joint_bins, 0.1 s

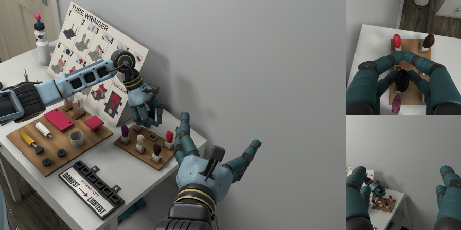R joints 34 67 2 137 76 -47 119, 472 -168 491, 78 62 -7, 61 -78 -13, 112, tips 19 -66 131, 19 66 131, -19 66 131, -19 -66 131. L joints 47 32 -25 67 -110 86 -148, 612 236 110, 21 -51 -83, -93 -37 -1, 0, tips 19 6 131, 19 -7 130, -19 -14 132, -19 14 132. Torso joints 735. Base. Camera 123 -477 980, 45 56 -69, 83 -56 8

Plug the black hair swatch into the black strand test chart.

128 128 128 128 128 128 128 255 128 128 128 128 128 128 128 128 128 128 128 128 115 138 133 149 134 130 134 0 128 128 128 128 128 128 128 128 128 128 128 128 128 128 128 128
